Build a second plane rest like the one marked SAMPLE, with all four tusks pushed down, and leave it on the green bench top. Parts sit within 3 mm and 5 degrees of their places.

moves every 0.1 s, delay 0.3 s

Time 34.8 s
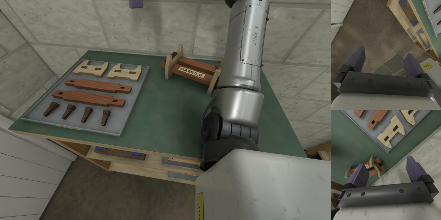C553 R470531368486599498430492570094e550517357 L393538246499599513589495545094e447521185 E418553

hold
R500499500 L500499500
R500496500e500496500 L500496500e500496500
R500492500e500492500 L500492500e500492500
R500489500e500488500 L500489500e500488499
R500486500e500485500 L500486500e500485499
R500482500e500482500 L500482500e500481500
R500478500e500479500 L500478500e500479501
R500475500e499477499 L500475501e501479503
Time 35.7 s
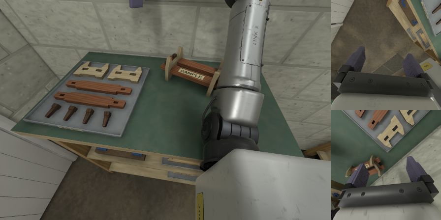C552 R471523368486599498430492571094e552509357 L393530246499599513589495544094e447513185 E418553

R500473500e498476498 L500473500e501478504
R500476500e499477499 L500476500e501478502
R500478500e500478500 L500478500e500479500
R500479500e500479500 L500479500e500479500
R500479500e500479500 L500479500e500479500
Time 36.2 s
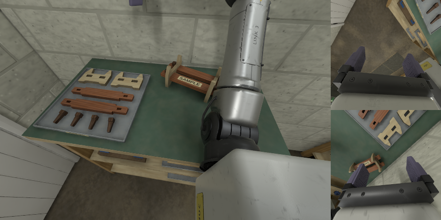C553 R468520364486599498429492570094e548507353 L391527242499599513589495545094e446511183 E418553

R500480500e500480500 L500480500e500479499
R500480500e500479500 L500480500e500480500
R500480500e500480500 L500480500e500480500
R500480500e500480500 L500480500e500480500
R500480500e500480501 L500480500e500480500
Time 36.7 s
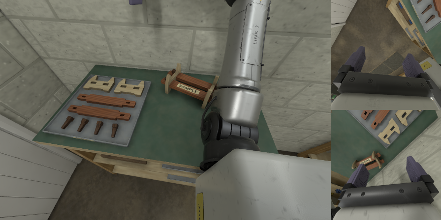C553 R469523369486599498429492570094e549510358 L393531247499599513589495545094e448515188 E418553

R500481500e500480501 L500480500e499480499
R500479500e500479500 L500479500e500479500
R500479500e500479500 L500479500e500479500
R500479500e500479500 L500479500e500479500
R500480500e500479500 L500480500e500479500
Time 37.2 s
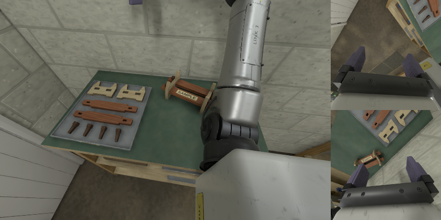C553 R468522369486599498429492570094e548509358 L391529247499599513589495545094e446514187 E418553

R500480500e500479500 L499480500e500479500
R500478500e500478500 L500478500e500478500
R500478500e500478500 L500479500e500478499
R500478500e500478500 L500478500e500478500
R500480500e500479501 L500480500e500479499
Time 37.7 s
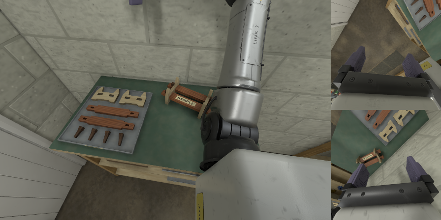C553 R469521366486599498429492570094e549507355 L392528244499599513589495545094e447512185 E418553

R500479500e500479500 L500479500e500479500
R500478500e500479500 L500478500e500479501
R500478500e500479500 L500478500e500479501
R500479500e500479500 L500479500e500479500
R500480500e500479500 L500480500e500479499
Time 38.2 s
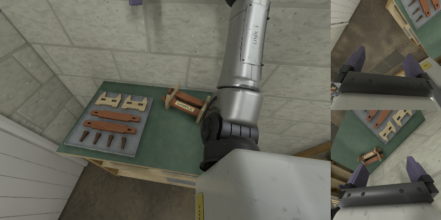C553 R471522367486599498430492571094e551509356 L393529246499599513590495544094e447513186 E418553

R500479500e500479500 L500479500e500479500
R500480500e500480501 L500480500e500479499
R500480500e500479500 L500480500e500479500
R500479500e500479500 L500479500e500479500
R500479500e500479500 L500479500e500480500
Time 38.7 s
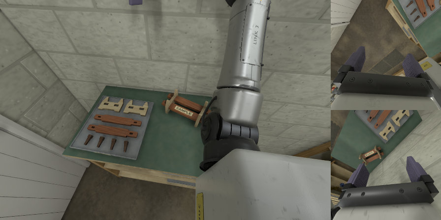C554 R472521367486599498430492571094e552508356 L394529246499599513590495544094e449513186 E418553

R500480500e500480500 L500480500e499480499
R500482500e501481501 L500482500e499480498
R500485500e502482502 L500485500e499480496
R500489500e501486502 L500489500e499484497
R500493500e501492501 L500493500e499491498
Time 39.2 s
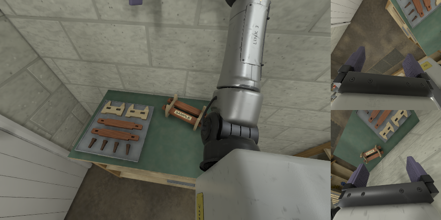C553 R470521366486599498430492571094e550508354 L392528245499599513590495544094e446512184 E418553

hold
hold
hold
B500500499
B500500494
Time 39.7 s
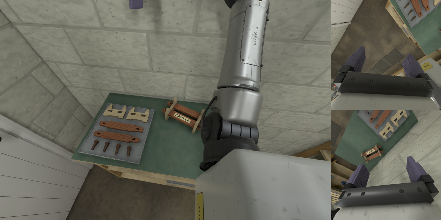C553 R470525368486599498429492570094e551511358 L393532246499599513589495545094e447514185 E418553

B500501486
B500502477
B500502468
B500502461
B500503453
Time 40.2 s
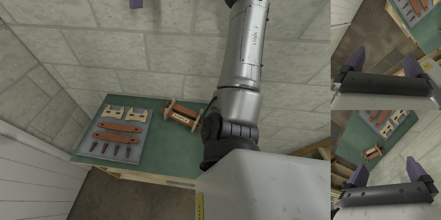C552 R474527369486599498430492571094e553513358 L395534248499599513590495544094e449517186 E418553

B500504447
B499504440
B499504435
B499504430
B499505425
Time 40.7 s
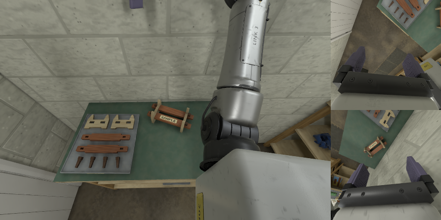C554 R473525368486599498431492572094e550512357 L393533248499599513590495543094e447515184 E418553

B498506421
B498506419
B498505416
B497505415
B496505414
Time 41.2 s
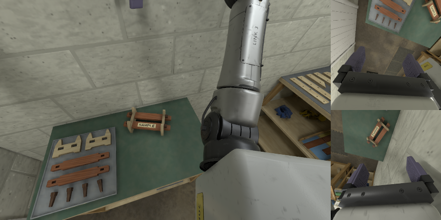C553 R476525369486599498432492573094e553512356 L395533250499599513591495542094e448515185 E418553

B496505414
B497505415
B496505418
B496504421
B496503423
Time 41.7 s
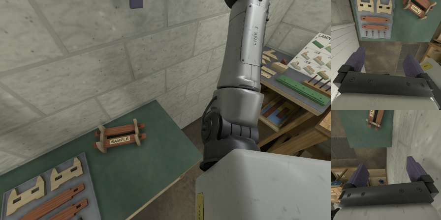C554 R474526369486599498432492573094e550512357 L393533250499599513591495542094e446516184 E418553

B496503427
B496503433
B496502439
B497501444
B498501451
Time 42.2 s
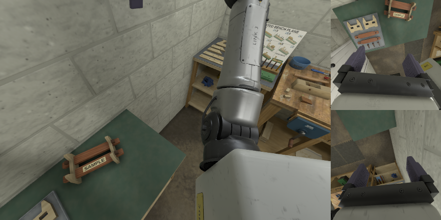C553 R472526369486599498431491572094e549512357 L392533249499599513590495543094e445516184 E418553

B498501459
B498501466
B498501474
B499500482
B499500490
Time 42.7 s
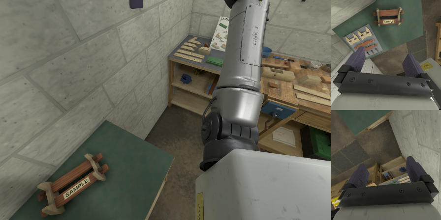C553 R470526366486599498431492572094e549512355 L392533245499599513590495543094e445516182 E418553

hold
hold
hold
hold
hold
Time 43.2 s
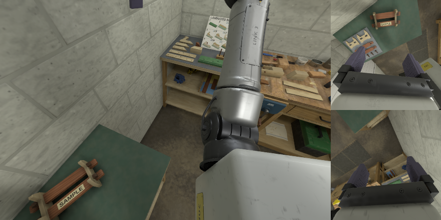C553 R472525367486599498430492571094e553511356 L394532246499599513590495544094e448514185 E418553

E506501
E523503
E550506
E581509
E611512
E636515
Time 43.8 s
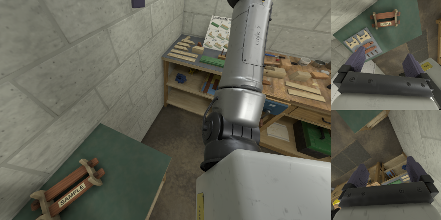C553 R474525368486599498431492572094e554511356 L395532247499599513590495543094e447514185 E420553

E654518
E666519
E668519
E663519
E650517
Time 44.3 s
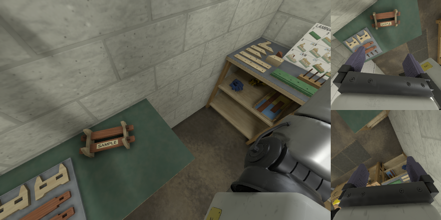C557 R540525366487599505474492596094e605511317 L413532299505599512600495494094e429515219 E453557

E629515
E603512
E571508
hold
hold
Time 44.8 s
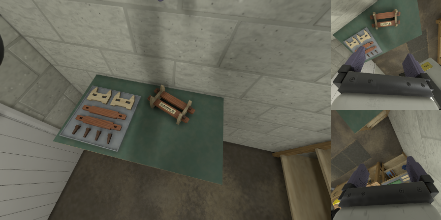C563 R626524289496599513556492583094e632510207 L492531341512599504561495421094e442513276 E500563

hold
hold
hold
hold
hold
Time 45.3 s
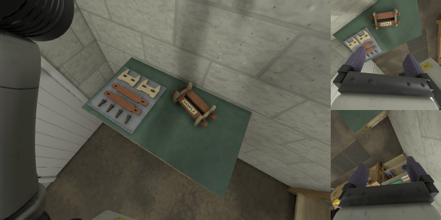C564 R638522249500599514578492562094e619508170 L525529339513599500535495406094e459511292 E515564

hold
L499503503500501500500
L498508507501502500500
L496515513501504500500e497511509
L494522519502506501500e496517513
L492529525503508501500e495523517
L490535529504509501500e493527519
L487543533504511502500e492533521
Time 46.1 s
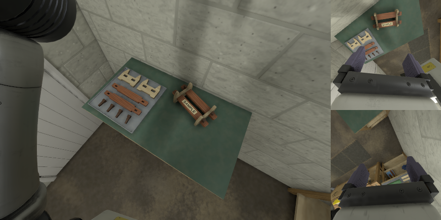C564 R638522249500599514578492562094e619508170 L525532342513599500532496405094e458513294 E515564

L484550536504512502500e490538522
L480556539505513502500e488543522
L476561539505513503500e486547520
L471565538505513505500e485549517
L467569538506513506500e484552515
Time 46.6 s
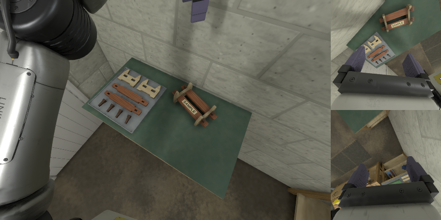C564 R638522249500599514578492562094e619508170 L519552358511599504514503401094e455529304 E515564

L462573536506513507500e482556512
L457575532506513508500e478556509
Re500500499 L452576528505513509500e478557505
L449575524504512511500e479556500
L446573518504511512500e477554497
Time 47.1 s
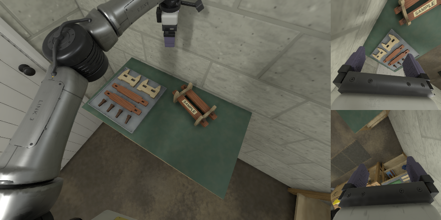C564 R638522249500599514578492562094e619508170 L503587378504599512489512401094e447556313 E515564

L444568513503511513500e477549494
L444562509502510513500e478544491
L446557504501509513500e480541490
L449550500500508513500e481536489
L454543498499507512500e484531488
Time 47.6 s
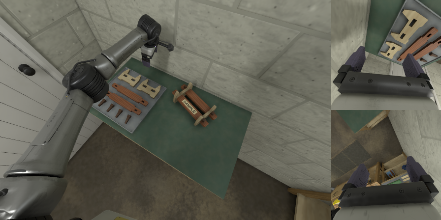C564 R638521249500599514578492562094e619508170 L476625389488597520465514407094e435584313 E515564

L460536497499506511500e486525489
L466528496499505509500e487519491
L475520496499504507500e490514492
L484512497500503504500e493510495
L492506499500501502500
